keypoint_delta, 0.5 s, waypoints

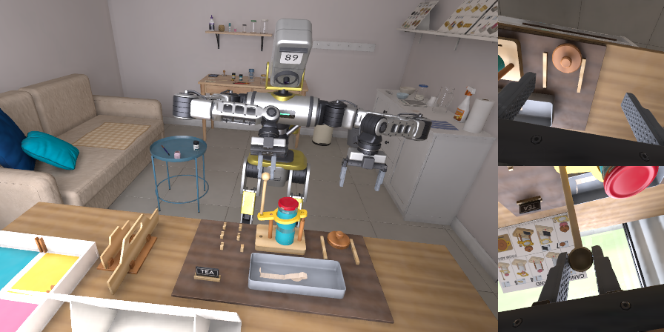R 72 441 755, -6 68 -73, 100 0 -8, 27. L 395 489 797, -2 100 -9, 98 0 -18, 106. Base. Camera 720, 2 48 88, 100 -4 0

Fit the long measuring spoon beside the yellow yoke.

R499491499528502498474501502 L500500500500500500500500500 B500500500
